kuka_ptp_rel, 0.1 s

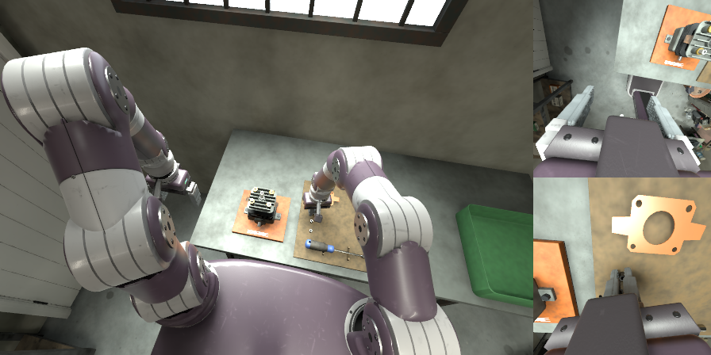R joints -16 67 29 65 -1 19 1, 469 -76 825, 1 0 -100, 27 -96 1, 10. L joints 31 5 32 120 0 23 -31, 298 332 1089, 0 0 -100, 0 -100 0, 94. Torso joints 862. Base. Camera 11 16 1725, 54 11 -84, 21 -98 0

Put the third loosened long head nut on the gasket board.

R: GRIP(0.2)
